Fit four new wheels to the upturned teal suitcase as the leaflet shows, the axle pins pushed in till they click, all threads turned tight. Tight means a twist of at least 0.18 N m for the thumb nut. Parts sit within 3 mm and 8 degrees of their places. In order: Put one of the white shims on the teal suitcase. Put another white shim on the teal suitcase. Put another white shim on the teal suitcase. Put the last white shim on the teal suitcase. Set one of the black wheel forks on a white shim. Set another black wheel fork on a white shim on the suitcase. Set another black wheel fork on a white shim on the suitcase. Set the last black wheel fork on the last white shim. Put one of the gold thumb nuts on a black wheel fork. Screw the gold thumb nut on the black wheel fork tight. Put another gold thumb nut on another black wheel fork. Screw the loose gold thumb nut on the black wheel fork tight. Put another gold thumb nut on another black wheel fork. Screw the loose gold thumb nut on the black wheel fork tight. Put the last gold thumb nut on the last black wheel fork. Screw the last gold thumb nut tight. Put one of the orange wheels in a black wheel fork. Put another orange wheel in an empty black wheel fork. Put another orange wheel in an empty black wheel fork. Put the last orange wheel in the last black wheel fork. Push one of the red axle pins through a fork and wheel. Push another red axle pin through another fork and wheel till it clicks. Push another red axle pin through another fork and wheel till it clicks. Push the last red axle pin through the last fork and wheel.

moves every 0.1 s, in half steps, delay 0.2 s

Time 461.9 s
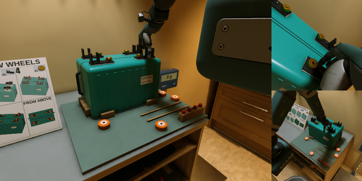C524 R510531422501600497462504592044t515506624i514587625m507544574e541402357

R501500497
R509500489
R516500478500502500500
R510498467500500500500
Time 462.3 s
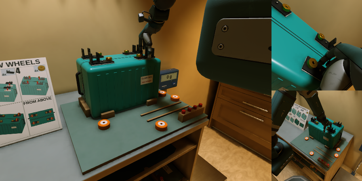C524 R511531421501600497462504592044t515506624i515587625m507544574e541401356

R497498461500496500500
R480500465500492500500
R465500478500490500500
R460500499500492500500
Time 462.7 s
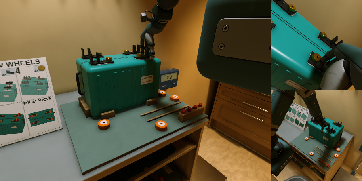C524 R510531414501600497460503592044t515506624i515587625m507544574e541399353

R461500515500494500500
R473500526
R487500530
R506500532500504500500
